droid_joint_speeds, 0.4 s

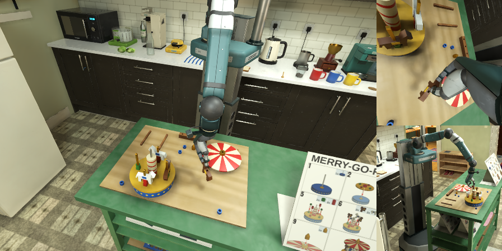R joints -30 67 78 43 152, 552 284 990, 23 45 -86, -49 -71 -50, 7, tips 15 31 124, 16 61 125, 6 44 65. Torso joints 913. Base. Camera 1016 508 1543, -67 -44 -60, -58 81 5

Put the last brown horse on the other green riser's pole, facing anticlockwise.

[0.29, -0.30, 0.06, 0.09, -1.71, 1.00, 0.000, 0.000, 0.000, 0.000, 0.000, 0.000, 0.000, 0.001, -0.004, 0.000, 0.000, 0.000, 0.000]
